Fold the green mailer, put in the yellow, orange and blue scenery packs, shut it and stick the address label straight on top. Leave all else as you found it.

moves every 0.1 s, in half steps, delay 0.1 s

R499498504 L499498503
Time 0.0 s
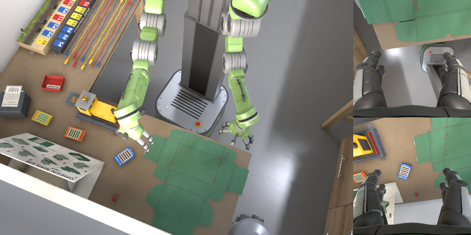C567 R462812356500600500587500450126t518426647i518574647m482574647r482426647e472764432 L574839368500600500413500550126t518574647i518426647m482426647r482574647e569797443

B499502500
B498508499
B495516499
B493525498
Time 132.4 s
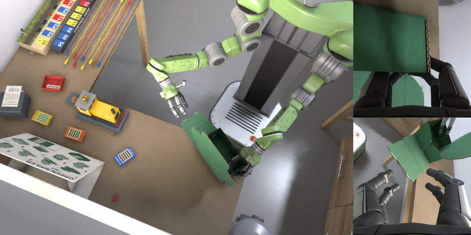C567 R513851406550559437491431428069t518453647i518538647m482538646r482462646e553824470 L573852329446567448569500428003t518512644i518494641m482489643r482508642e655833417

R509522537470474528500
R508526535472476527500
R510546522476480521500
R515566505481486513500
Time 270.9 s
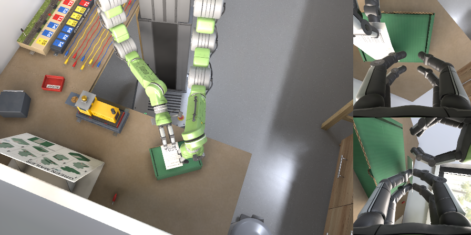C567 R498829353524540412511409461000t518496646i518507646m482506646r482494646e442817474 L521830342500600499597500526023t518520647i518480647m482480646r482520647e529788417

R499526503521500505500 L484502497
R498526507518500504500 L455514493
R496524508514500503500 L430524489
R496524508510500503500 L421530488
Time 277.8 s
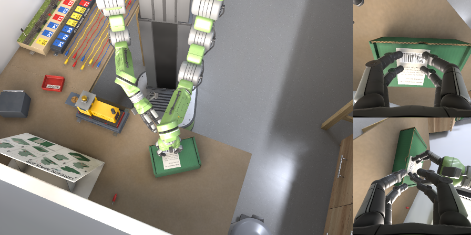C567 R483830375553556436535417457020t518482647i518518647m482518646r482482647e435816488 L498843353500600498597500524040t518528647i518472647m482473646r482527646e520796426

L531426508t500504500m500495500r500505500
L545424507m500501500
Re501502497 L553422504r500499500e522438501
L551430505
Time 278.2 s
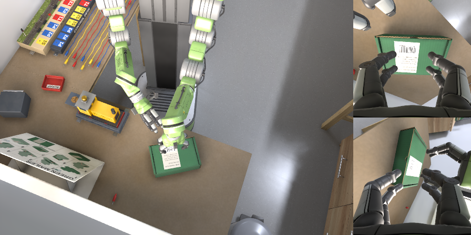C567 R483829375553556436535417457044t518470647i518530647m482530646r482470647e435816488 L503828354500600497597500523066t518541647i518459647m482458647r482542647e522790426

L532454506
hold
L501498502
hold
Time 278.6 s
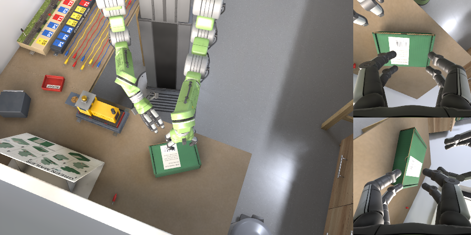C567 R483829375553556436535417457044t518470647i518530647m482530646r482470647e435816488 L510819354500600498597501524066t518541647i518459647m482459647r482541647e525781427

L501498502
hold
R499498504e499502498 Le500490500
hold
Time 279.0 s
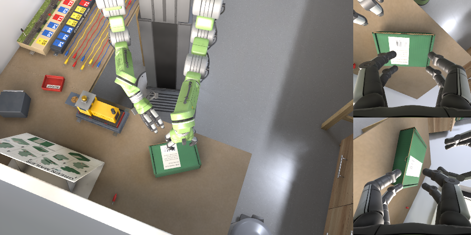C567 R483829375553556436535417457044t518470647i518530647m482530646r482470647e435816488 L510819354500600498597500524066t518541647i518459647m482459647r482541647e525781427

hold
hold
hold
hold
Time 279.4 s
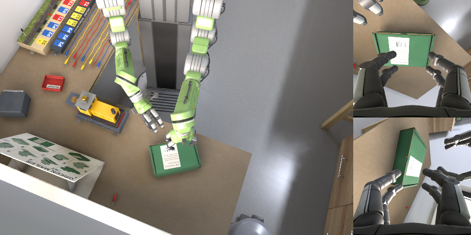C567 R483829375553556436535417457044t518470647i518530647m482530646r482470647e435816488 L510819354500600498597500523066t518541647i518459647m482459647r482541647e525780427

hold
hold
hold
hold
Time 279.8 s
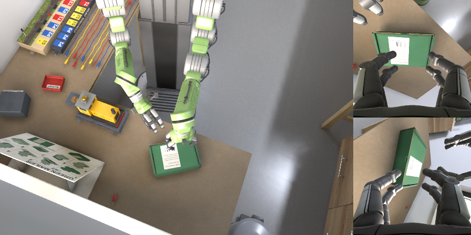C567 R483829375553556436535417457044t518470647i518530647m482530646r482470647e435816488 L510819354500600498597500524066t518541647i518459647m482459647r482541647e525780427

hold
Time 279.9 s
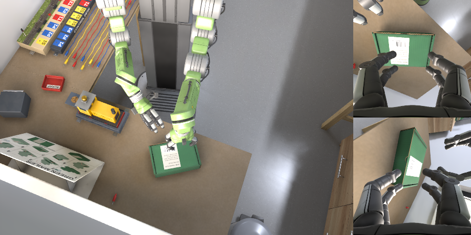C567 R483829375553556436535417457044t518470647i518530647m482530646r482470647e435816488 L510819354500600498597500524066t518541647i518459647m482459647r482541647e525780427

hold
R501498502
done
